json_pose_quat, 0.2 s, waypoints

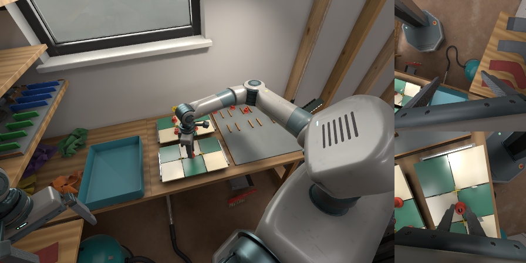R 584 -39 79, 0 0 -100, -64 77 0, 35. L 435 479 315, 0 0 -100, 0 100 0, 128. Base. Camera 88 289 817, 56 -43 -70, -65 -75 -6
{"right": {"position": [0.584, -0.039, 0.079], "rotation": [0.001, 0.341, -0.940, 0.002], "gripper": 0.035}, "left": {"position": [0.435, 0.479, 0.315], "rotation": [0.001, -0.001, -1.000, 0.000], "gripper": 0.128}, "base": [0.000, 0.000, 0.000]}

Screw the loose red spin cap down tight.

{"right": {"position": [0.584, -0.039, 0.078], "rotation": [0.000, 0.341, -0.940, 0.002]}}
